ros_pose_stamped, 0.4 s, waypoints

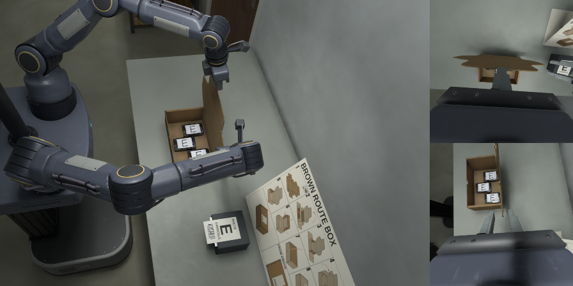R 615 -191 241, 0 58 -82, 100 0 -1, 30. L 618 -3 347, 18 0 -98, 0 -100 0, 0. Base. Camera 341 -722 1177, 21 51 -84, 97 -22 12
right_pose: {position: {x: 0.6150, y: -0.1913, z: 0.2410}, orientation: {x: -0.676, y: -0.672, z: -0.211, w: 0.216}}
right_gripper: {position: 0.0295}
left_pose: {position: {x: 0.6176, y: -0.0033, z: 0.3469}, orientation: {x: 0.996, y: -0.002, z: 0.089, w: 0.001}}
left_gripper: {position: 0.0000}
base: {forward: 0.0000, left: 0.0000, turn_left: 0.000}

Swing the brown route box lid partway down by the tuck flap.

right_pose: {position: {x: 0.6150, y: -0.1914, z: 0.2409}, orientation: {x: -0.676, y: -0.672, z: -0.211, w: 0.216}}
left_pose: {position: {x: 0.6152, y: -0.0030, z: 0.3251}, orientation: {x: 0.996, y: -0.002, z: 0.089, w: 0.001}}
